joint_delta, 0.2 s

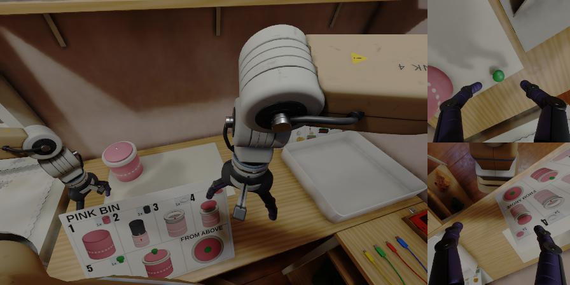R joints 111 -15 -91 90 -84 20 106, 282 32 304, 0 0 -100, 0 100 0, 126, tips 0 -74 146, 0 74 147. L joints 91 83 -127 104 -55 -8 113, 233 520 79, -1 0 -100, -100 -9 1, 69, tips 0 48 146, 0 -39 147. Torso joints 587. Base. Camera 93 31 680, 67 23 -70, 32 -95 0

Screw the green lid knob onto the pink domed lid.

L476485493485534499498485t500492500i500507500 B500500500
